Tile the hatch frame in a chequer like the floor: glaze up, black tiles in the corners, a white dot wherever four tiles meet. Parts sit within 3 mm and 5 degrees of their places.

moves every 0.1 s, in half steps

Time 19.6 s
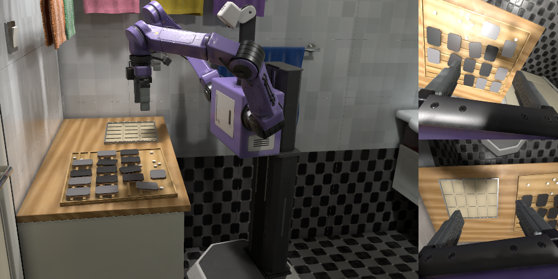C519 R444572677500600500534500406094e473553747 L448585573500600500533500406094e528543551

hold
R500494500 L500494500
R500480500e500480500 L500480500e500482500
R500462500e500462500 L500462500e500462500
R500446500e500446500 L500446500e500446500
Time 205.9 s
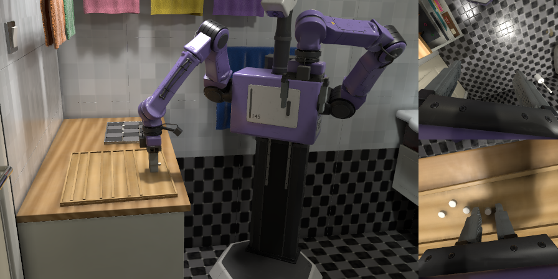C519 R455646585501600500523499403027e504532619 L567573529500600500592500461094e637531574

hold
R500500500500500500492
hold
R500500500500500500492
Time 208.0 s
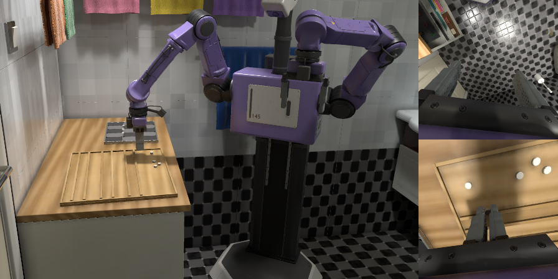C519 R436639621501600499523499403011e493524635 L567573529500600500592500461094e637531574

R432500637e445496553
R432500639502500502500
R430500639
R430502639e443510547
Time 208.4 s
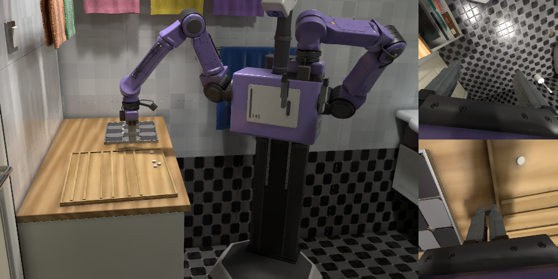C519 R425639643501600499523499403011e484523644 L567573529500600500592500461094e637531574

R430502639e442516535
R432504637e442524523
R436504625e444526523
R444506609
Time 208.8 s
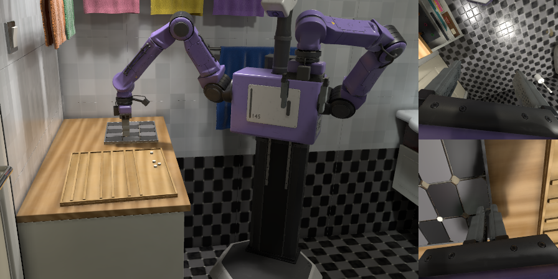C519 R415640664501600499523499403011e474526650 L567573529500600500592500461094e637531574

R457508583
R471510558e468518512
R482514532e478516498
R492516514e482516488
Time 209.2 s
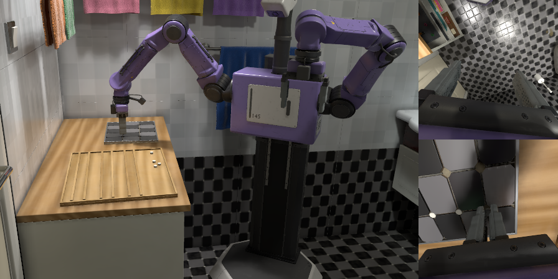C519 R410642673501600500523499403011e469530653 L567573529500600500592500461094e637531574

R496514504
hold
hold
hold
hold
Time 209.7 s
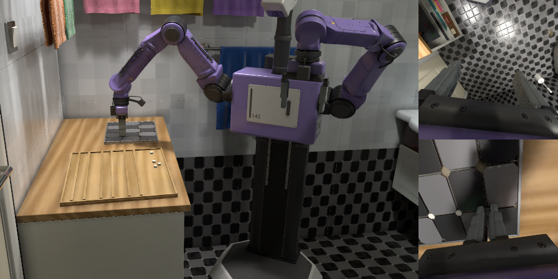C519 R410643673500600500523500403011e467531652 L567573529500600500592500461094e637531574

hold
R500506500
R500512502502500500500
R500514502
R500512500500500500511
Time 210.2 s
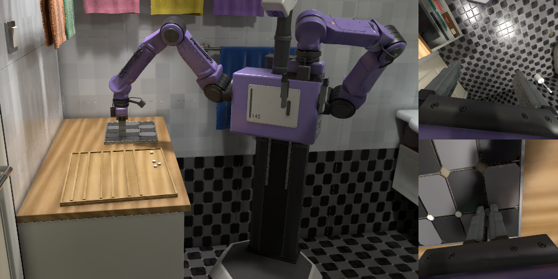C519 R410645673500600501523500403013e466532652 L567573529500600500592500461094e637531574

hold
R500504500
hold
hold
hold
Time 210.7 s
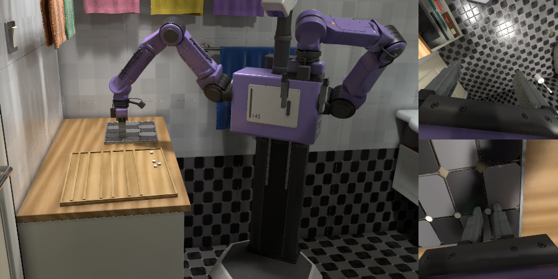C519 R410646673500600500523500403022e466532652 L567573529500600500592500461094e637531574

R500486500
R502474498500500500505
R508468488
R516470474500498500500
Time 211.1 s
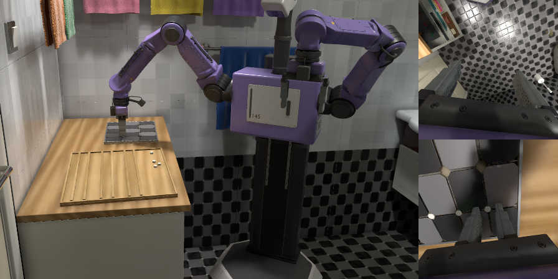C519 R410643673500600500523500403027e468531652 L567573529500600500592500461094e637531574

R531476444500494500500
R547482415500492500500
R559490395500490500500
R566494385500488500500
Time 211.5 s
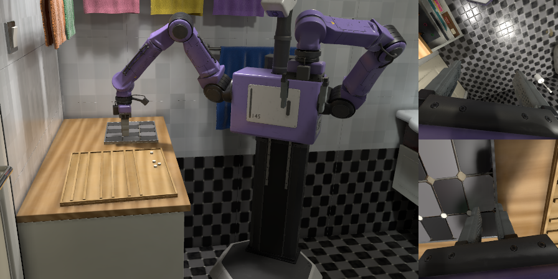C519 R416640662500600500526500404027e475527646 L567573529500600500592500461094e637531574

R568496381500488500500
R568498379500488500500
R568500379500488500500e569494447
R568500377500488498500e567498449
